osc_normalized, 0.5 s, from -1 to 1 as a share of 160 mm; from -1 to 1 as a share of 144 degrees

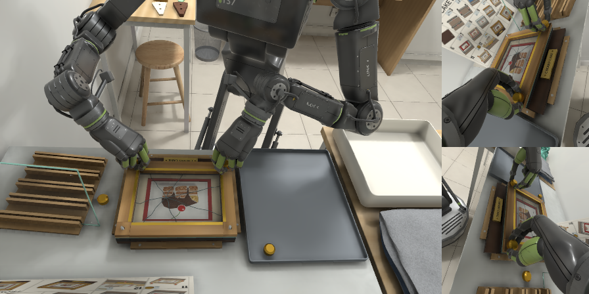R 468 -124 858, 0 -1 -100, -9 100 -1, 16, tips 16 31 124, 24 62 126, 6 63 125, -10 40 60, -21 40 54. L 366 85 857, -1 -1 -100, -95 31 0, 16, tips 14 -32 124, 24 -64 125, 6 -62 125, -10 -40 60, -21 -39 54. Base. Camera 828 209 1452, -64 -20 -75, -39 92 9

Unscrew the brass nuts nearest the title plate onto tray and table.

[-0.002, -0.005, 0.001, 0.000, 0.002, 0.051, 0.97, -0.010, -0.005, 0.005, -0.003, 0.006, -0.001, 0.000, 0.000, 0.000, 0.001, 0.008, -0.015, -0.005, 0.012, -0.020, 0.002, 0.001, 0.000, 0.000, -0.002, 0.051, 0.98, 0.000, 0.000, 0.000, 0.000, 0.000, 0.000, 0.003, -0.007, 0.005, -0.002, -0.008, -0.015, -0.003, -0.009, -0.013, 0.000, 0.000, 0.000]
